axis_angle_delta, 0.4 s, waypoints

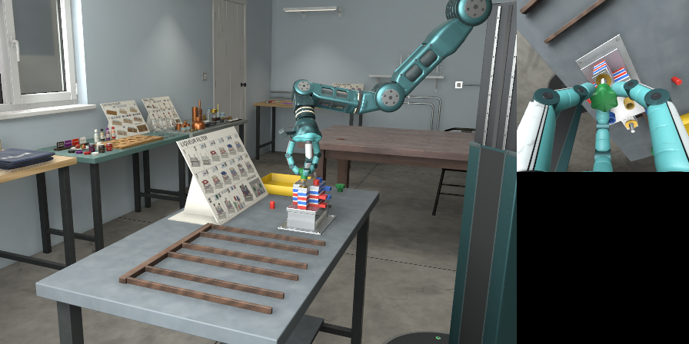R 556 -68 991, 0 0 -100, -13 -99 0, 26, tips 0 -20 152, 19 11 152, -20 12 152. Base. Camera 1077 1317 1316, -25 -94 -22, -97 26 1

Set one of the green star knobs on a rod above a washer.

position: 0.0 0.0 -0.7; rotation: 0.01 0.02 1.00 0.5; gripper: 1.2; thumb: 0.0 2.4 -1.3; index: -3.1 -1.7 -2.1; middle: 3.0 -1.8 -2.1
base: 0.0 0.0 0.0
